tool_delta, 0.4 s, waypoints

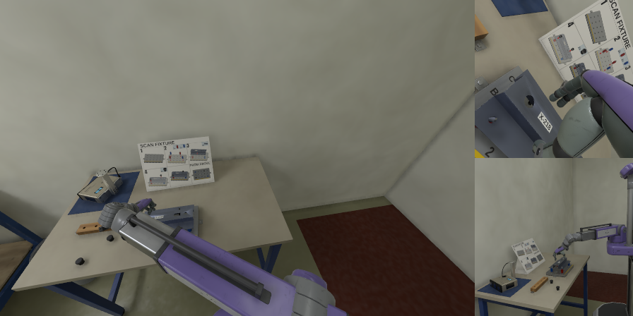R -398 704 435, 30 95 7, -29 2 96, 62, tips 15 9 122, 23 86 123, 6 86 122, -8 30 75, -18 32 67. Base. Head -16 39. Camera 840, 0 63 77, 100 0 0

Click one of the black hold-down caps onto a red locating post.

R641475473494515467500t500499499i500500500m500501500r500501502l500501504 B500500500
